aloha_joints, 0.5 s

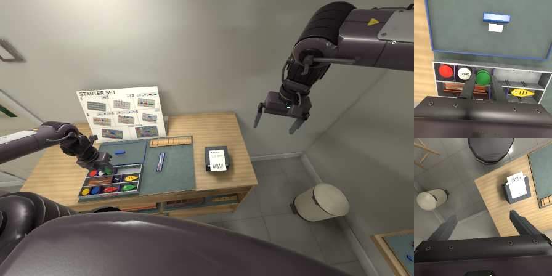R joints 128 27 -119 97 -76 31 156, 496 -127 1188, 0 0 -100, 0 100 0, 110. L joints 85 95 -117 91 -58 0 -74, 303 565 905, 0 0 -100, 34 -94 0, 30. Torso joints 850. Base. Camera 127 20 1553, 59 14 -80, 23 -97 0
[1.478, 1.660, -2.038, 1.590, -1.008, -0.006, -1.293, 0.27, 2.228, 0.466, -2.076, 1.698, -1.318, 0.550, 2.725, 1.00, 0.850, 0.000, 0.000, 0.000]

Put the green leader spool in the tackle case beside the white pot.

[1.452, 1.633, -2.060, 1.570, -0.962, 0.004, -1.283, 0.41, 2.228, 0.466, -2.076, 1.699, -1.318, 0.550, 2.725, 1.00, 0.850, 0.000, 0.000, 0.000]
